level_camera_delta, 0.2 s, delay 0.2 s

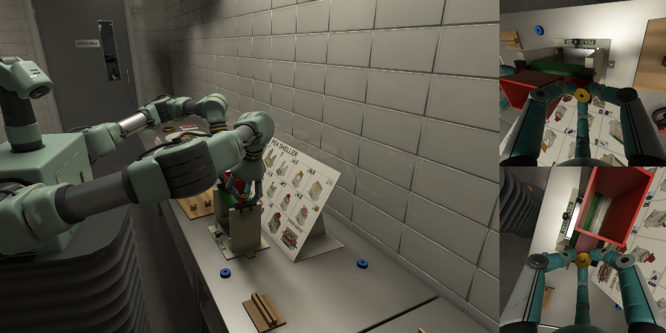R -22 422 836, -14 94 30, 96 6 27, 22, tips 0 -19 146, 16 10 146, -17 10 146. L -87 423 979, 14 94 -30, -80 29 53, 22, tips 0 18 146, 17 -10 146, -17 -10 146. Base. Camera 618, -1 37 93, 100 2 0

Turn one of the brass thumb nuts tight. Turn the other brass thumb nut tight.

R501500501486593528485t500504498i496497499m504498498 L500501500514593471485t500495498i493504497m509504496 B500500500
